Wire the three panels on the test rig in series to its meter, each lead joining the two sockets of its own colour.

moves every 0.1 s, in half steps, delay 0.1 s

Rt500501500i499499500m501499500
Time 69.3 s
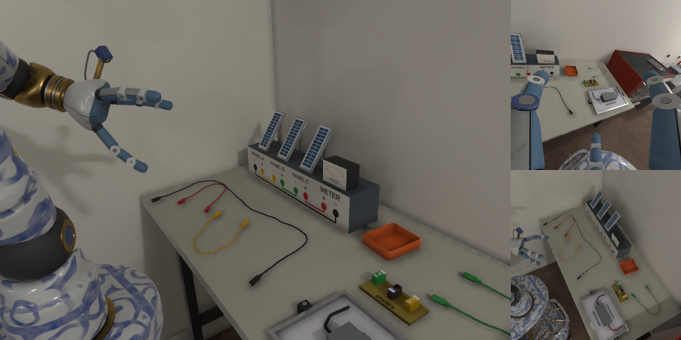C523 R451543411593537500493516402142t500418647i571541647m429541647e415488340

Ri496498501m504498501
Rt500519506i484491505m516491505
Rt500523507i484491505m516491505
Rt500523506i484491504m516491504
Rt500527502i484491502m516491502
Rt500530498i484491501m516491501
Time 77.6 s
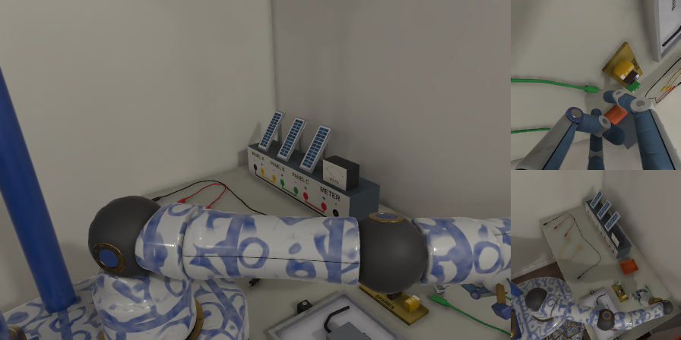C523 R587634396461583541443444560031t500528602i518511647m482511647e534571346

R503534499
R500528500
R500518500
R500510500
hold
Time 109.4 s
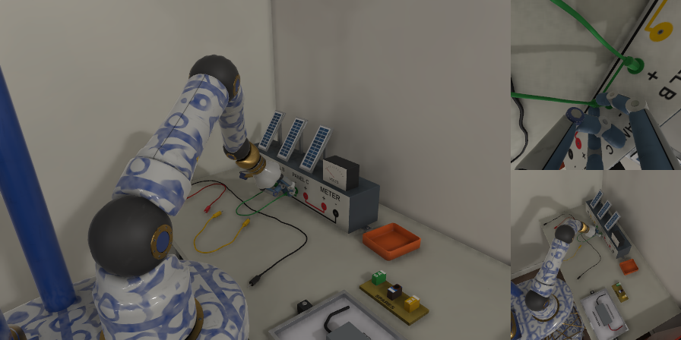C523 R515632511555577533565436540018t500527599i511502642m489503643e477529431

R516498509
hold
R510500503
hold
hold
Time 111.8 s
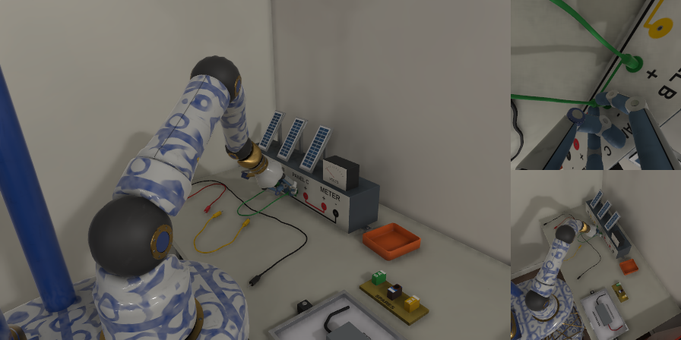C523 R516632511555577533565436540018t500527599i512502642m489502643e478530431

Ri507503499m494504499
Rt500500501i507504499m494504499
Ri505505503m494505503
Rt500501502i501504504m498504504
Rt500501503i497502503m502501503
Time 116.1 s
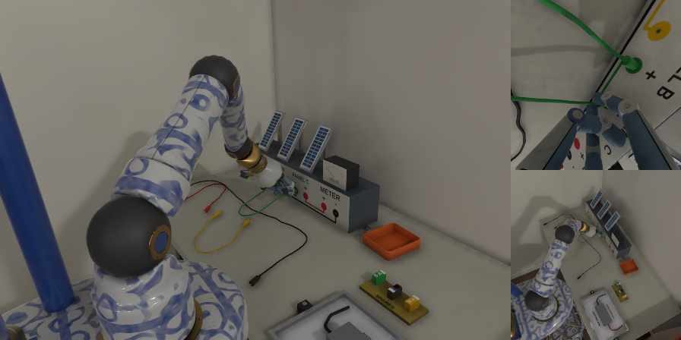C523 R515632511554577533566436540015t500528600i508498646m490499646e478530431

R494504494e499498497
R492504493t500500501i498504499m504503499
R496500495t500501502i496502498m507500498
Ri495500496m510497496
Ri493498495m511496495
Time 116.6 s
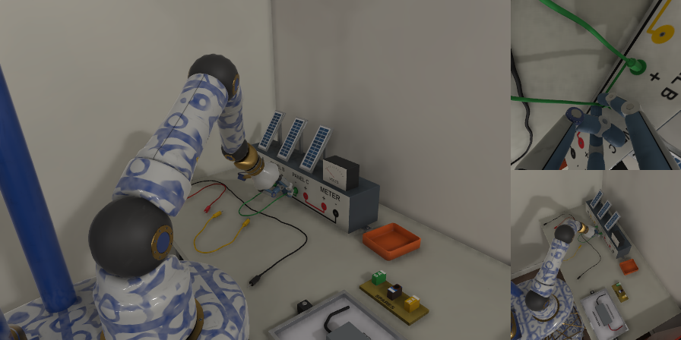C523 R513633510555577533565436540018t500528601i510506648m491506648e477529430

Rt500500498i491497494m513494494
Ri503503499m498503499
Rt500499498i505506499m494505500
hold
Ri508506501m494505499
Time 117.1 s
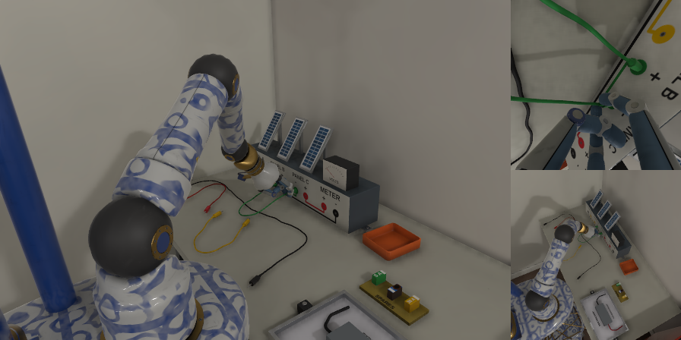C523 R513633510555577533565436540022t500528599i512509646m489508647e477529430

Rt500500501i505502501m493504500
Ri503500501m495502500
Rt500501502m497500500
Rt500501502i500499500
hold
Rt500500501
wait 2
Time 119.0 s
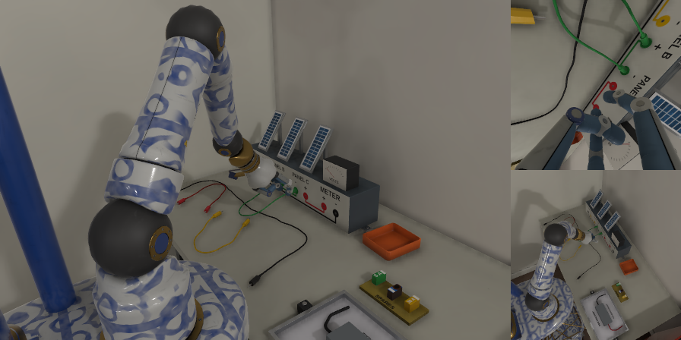C523 R510620484549578538562438548031t500528602i518511647m482511647e474507412

R547498373495482504500
R548500371495482504500
R546500377495484504500e563482393
R542498391495486504500e564492387
R532498420498488504500e544498408
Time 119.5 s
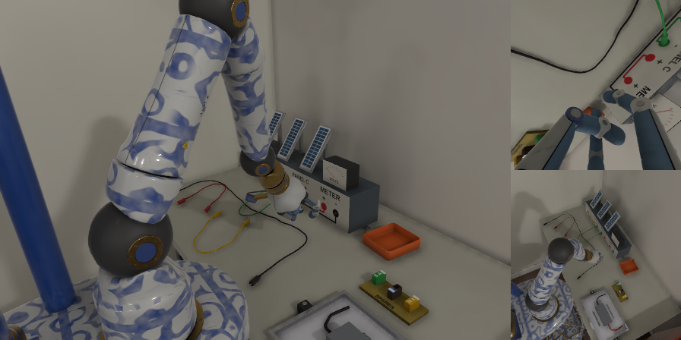C523 R521621450539582542555442560031t500528602i518511647m482511647e487498387

R520498451499492502500e525502441
R510500478e514502471
Re507502488
hold
hold
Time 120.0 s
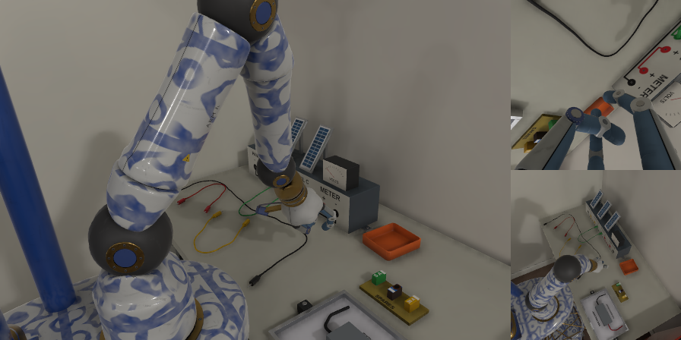C523 R525621437535583543552444564031t500528602i518511647m482511647e494498373

hold
hold
B499503500
B498507500
B496513500
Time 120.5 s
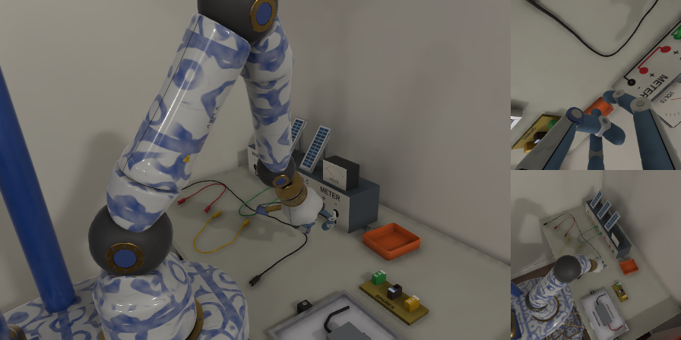C523 R525621438535583543552444564031t500528602i518511647m482511647e494498373

B494518500
B493523500
B492527500
B490532500
B489535500
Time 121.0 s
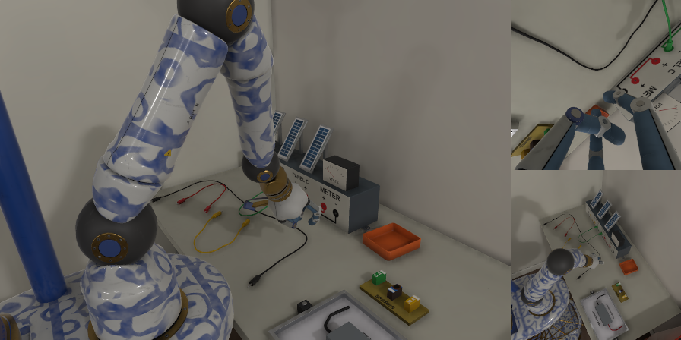C523 R517621445535583543552444564031t500528602i518511647m482511647e485498380

B488538500
B487541500
B486544500
B486545500
B486546500
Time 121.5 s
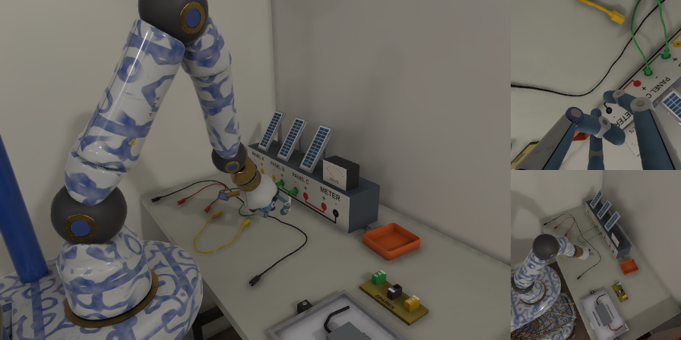C523 R500621459535583543552444564031t500528602i518511647m482511647e469498394

B486546500
B486546500
B486545500
B486544500
B487542500
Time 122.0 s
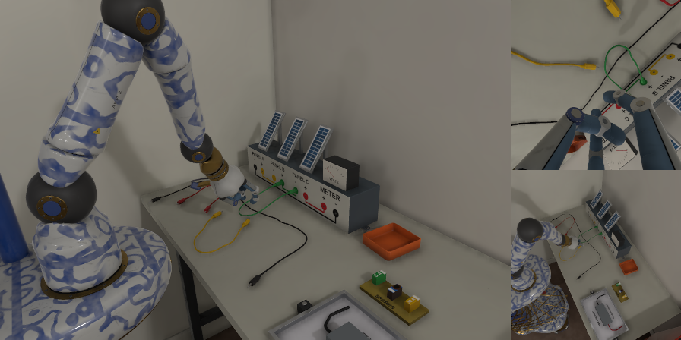C523 R480621476535583543552444564031t500528602i518511647m482511647e449498412

B488540500
B489536500
B490532500
B491528500
B492524500
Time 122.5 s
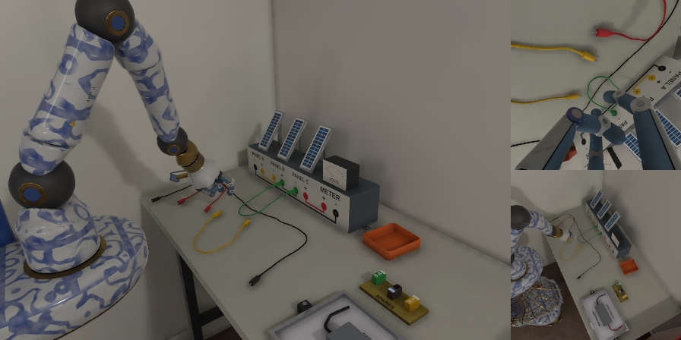C523 R464621491535583543552444564031t500528602i518511647m482511647e433498426

B494519500
B496514500
B498509500
hold
hold
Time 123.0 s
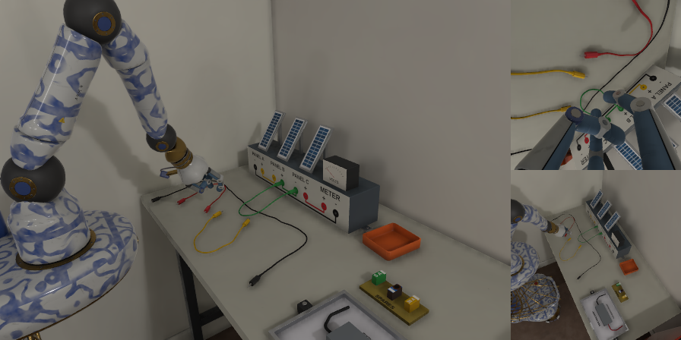C523 R457621497535583543552444564031t500528602i518511647m482511647e425498432

hold
hold
hold
hold
R500502500
R499512497e523512492
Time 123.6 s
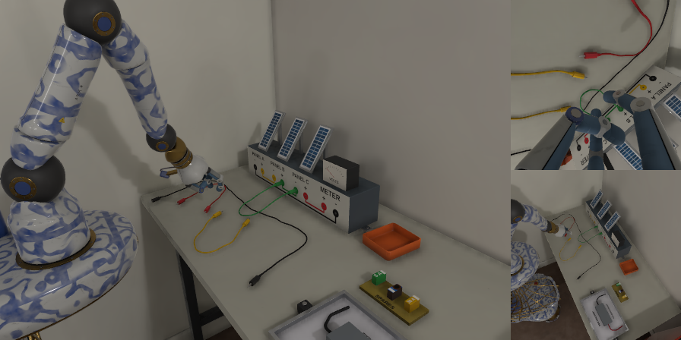C523 R457621497535583543552444564031t500528602i518511647m482511647e425498432

R498526495497500501500e541524488
R496544491496498503500e556538489
R495554488495496504500
R496544491
R499526497
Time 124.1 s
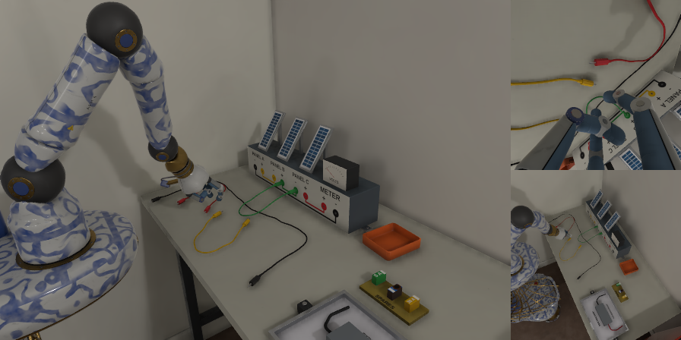C523 R456629496533585542552447566031t500528602i518511647m482511647e436505431

R498512499
R500502500
hold
hold
R499508502
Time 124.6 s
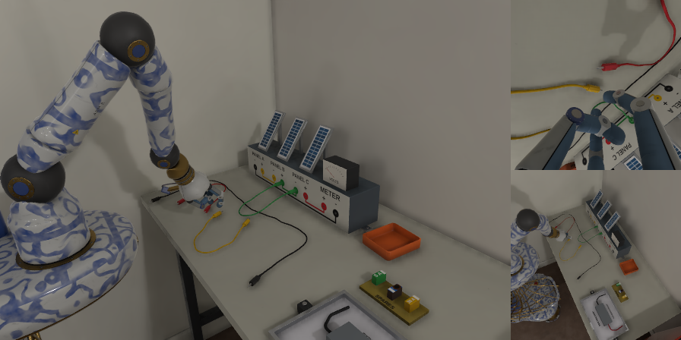C523 R456633495533585542552447567031t500528602i518511647m482511647e440508431

R499518502
R501528503
R499534502
R500530500e534538496
R500524500e530534491
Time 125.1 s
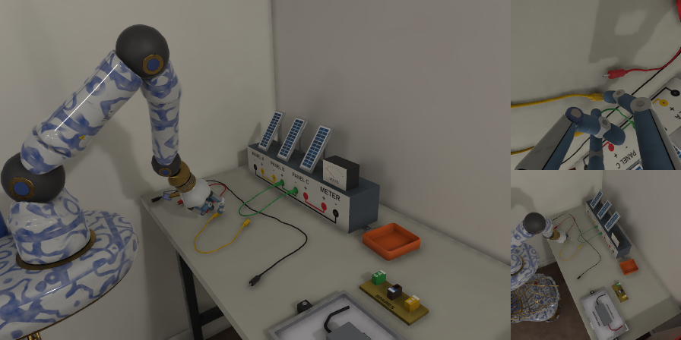C523 R455639496532585542552447567031t500528602i518511647m482511647e445514432

R501516498e519522494
R500508500e510512499
R500504500
hold
hold
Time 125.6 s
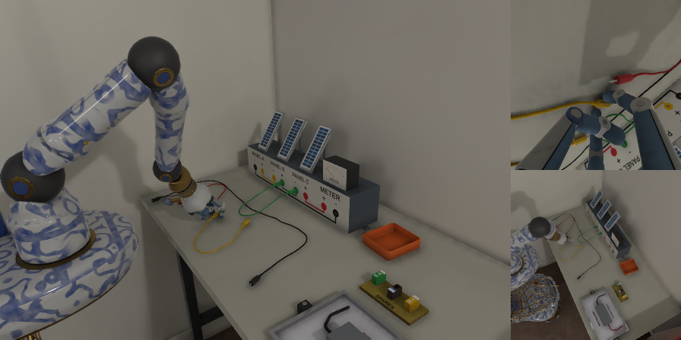C523 R455642496532585542552447567031t500528602i518511647m482511646e450519431

Rm499500500
Ri493496500m506496501
Ri486492493m513492493
Ri486492493m503498500
Ri487491492m513491492
Ri487493491m513493492
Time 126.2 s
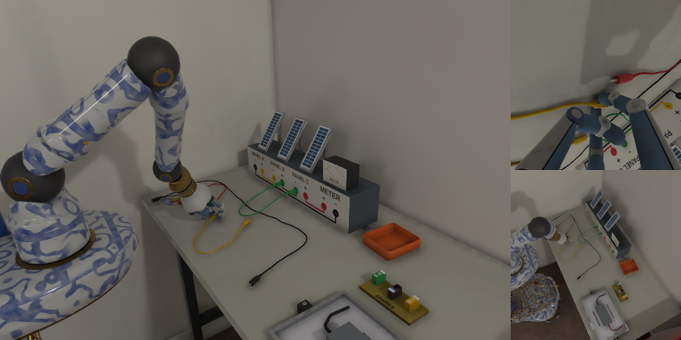C523 R456642496533585542552447567021t500528602i511506644m487507645e450519431

Ri486495491
Ri485497491m513495493
Rt500500498i485498492
Rt500499497
hold
hold
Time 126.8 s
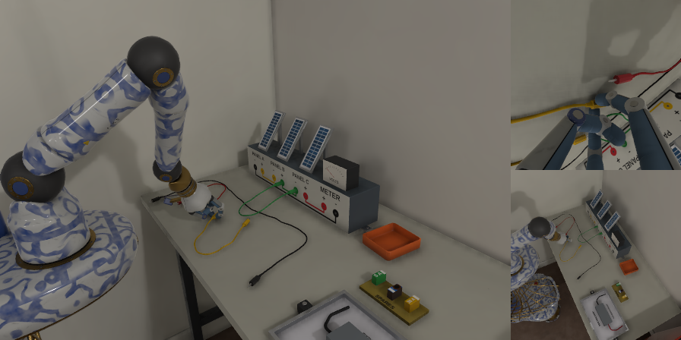C523 R456642496533585542552447567019t500528600i510502642m487505644e450519431

hold
R498492499
R498480499
R499452502
R503430504
R507428515500502500500e426430510
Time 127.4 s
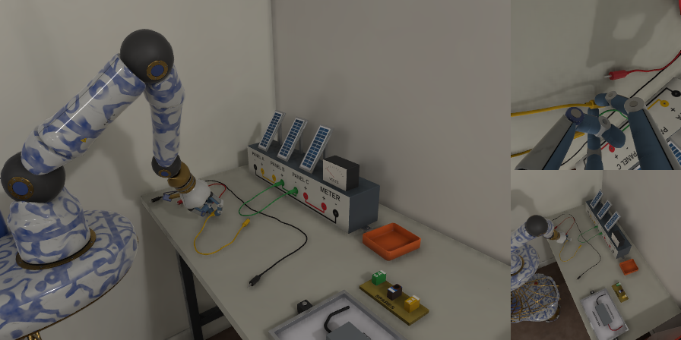C523 R455637496533585542552447567018t500527599i510502642m487503644e446514430

R516442534500506500500
R531466565500512500500
R543486587499518502500
R549498602499520502500
R551500607500522500500
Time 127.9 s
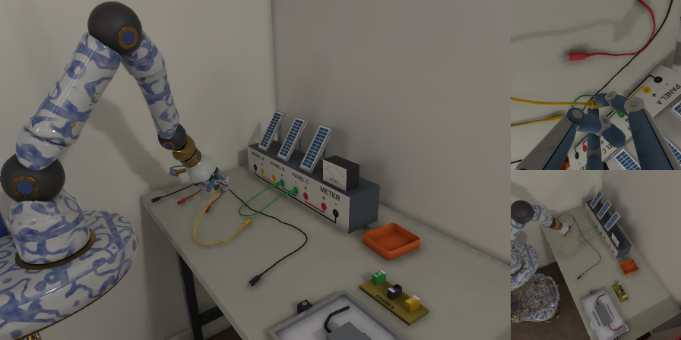C523 R462625508536585539558447562018t500527599i510502642m487503644e432504441

R554502609498522499500
R555502608498522499500
R551502598500522500500
R547502585500518500500
R539502562500512500500
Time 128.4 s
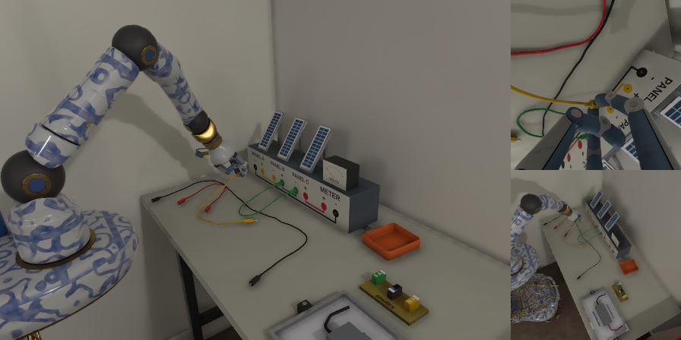C523 R477625537543585531569447549018t500527599i510502642m487503644e433516462

R531502540500508500500
R522500521501504498500
R517500511
R511500504
R504500500
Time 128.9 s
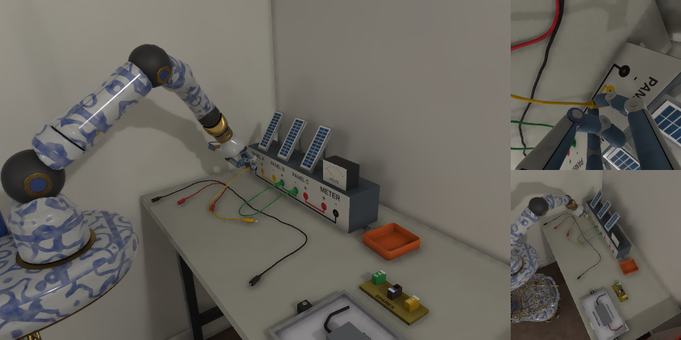C523 R485625548545585528572447545018t500527599i510502642m487503644e437525467

hold
hold
R501508503500502500500t500501502
R501516507501504498500
R500526513501508498500
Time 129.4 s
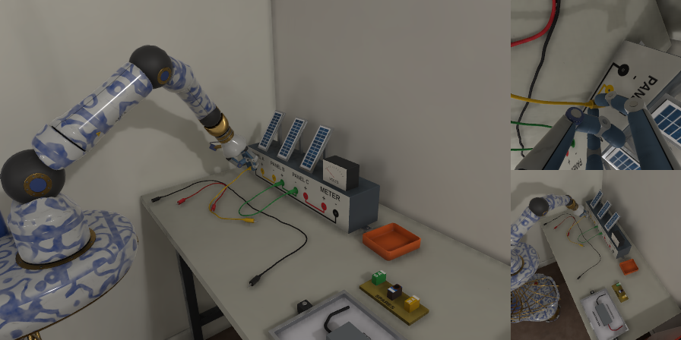C523 R485625548545585528572447544018t500527600i510502642m487503644e437526468

R501530514501510498500t500500499
R504528514501508498500t500499498
R508518511
R507510508500502500500
R508504507
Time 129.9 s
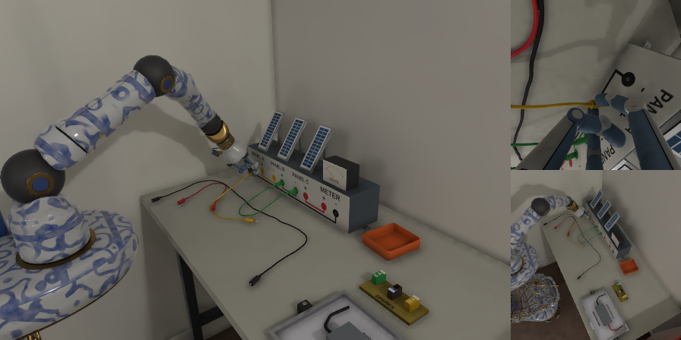C523 R486632552548584525574446539018t500527599i509502642m487503644e437532474

R509500505
R509498505
R509500505
R511500506
R515498506
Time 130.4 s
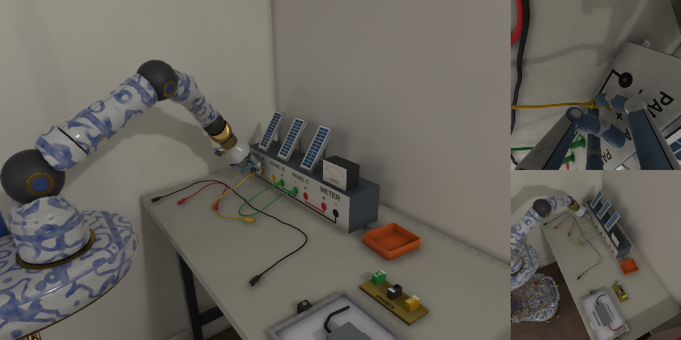C523 R489632554548584525574446539018t500527599i509501642m487503644e437534474

R517498507
hold
hold
R504500502
hold
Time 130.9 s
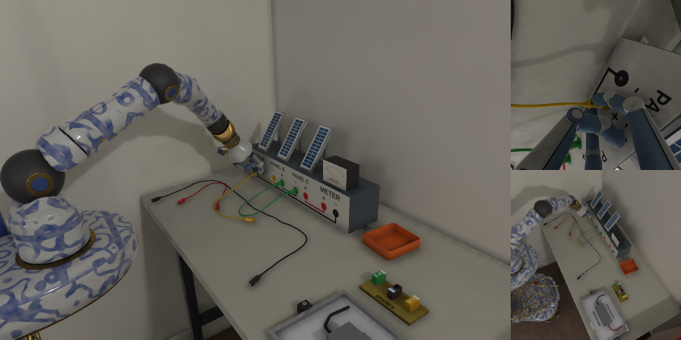C523 R491632555548584525574446539018t500527599i509498641m486500643e438536475

Ri505504500m495503499
Rt500501501i506504499m494504499
Rt500501502i506504499m494504499
Ri506504499m494504499
Rt500500502i508507504m496506503
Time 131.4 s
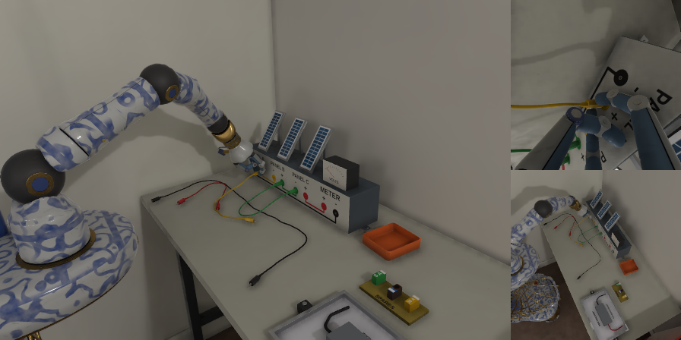C523 R491632555548584525574446539024t500528600i513501640m482503642e439537475

Rt500500499i504507505m500506504
Rt500499498i500505504m503504503
Ri499503503m503502502
Ri497503502m502501501
Ri496504502
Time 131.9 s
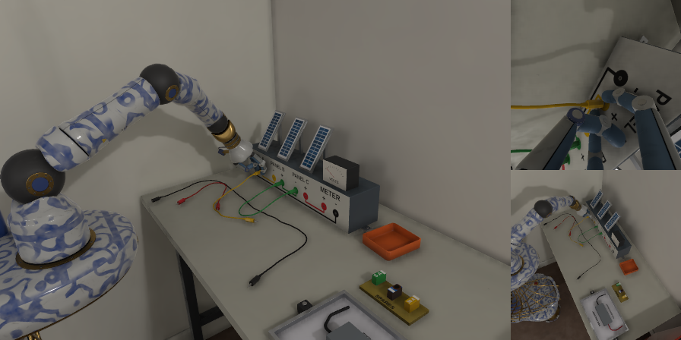C523 R491632555548584525574446539030t500527600i518508644m481509645e438537475

Rt500501501i495505502
Ri497506502
Rt500501502i500506502
R501500498i504505501
R488500489504496493500t500500502i508505501
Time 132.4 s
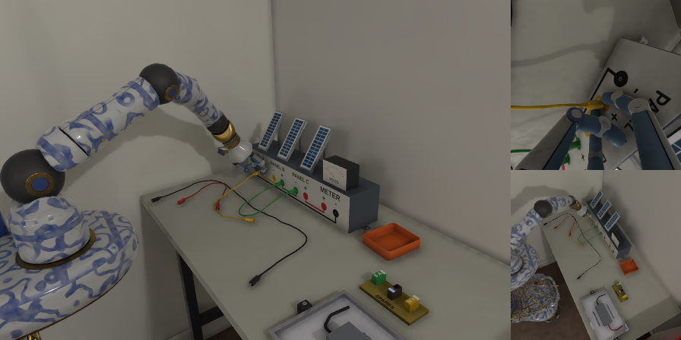C523 R491632555548584525574446539029t500528601i515510647m481510646e438536475

R474502481507490488500i508503499e477460496
R470502479507490488500i506500499
R479504484504494493500i500497499
R490502492502496496500i497497500
R496500498i496498500
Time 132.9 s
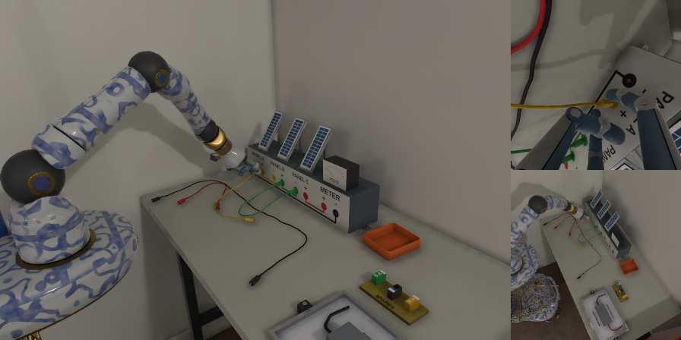C523 R486633551552579532567438541034t500528603i522512646m481510646e433529475

hold
hold
Ri493496501m507497501
hold
Rm507497501
Ri492495499m507496500
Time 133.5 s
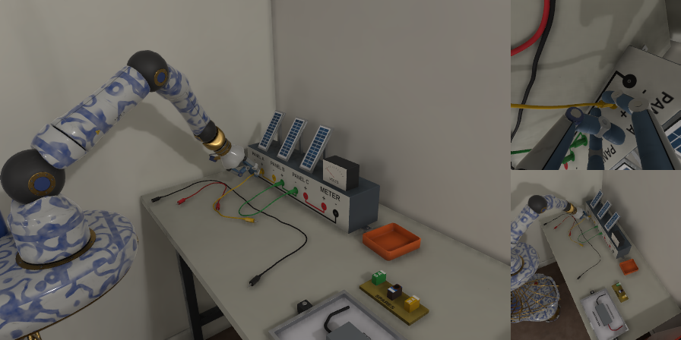C523 R485633551552579533567438542026t500528603i515509648m485508647e433529475

Rm506496499
Rm505497499
Ri496498499m505497499
Ri493497498m507497497
Ri491497497m509496496
